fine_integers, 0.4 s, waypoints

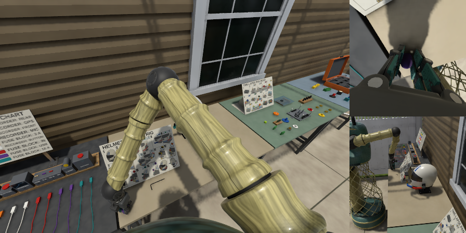R 439 170 851, 0 0 -100, -50 -87 0, 25. Base. Head -15 40. Camera 132 -22 1685, 74 -20 -64, -26 -97 0
43873,17017,85126,-30341,8070,36,2506,0,0,0,-2579,6991

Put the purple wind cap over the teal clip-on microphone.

46011,13065,92056,-28421,13295,-187,12,-4,1,0,-2574,6992
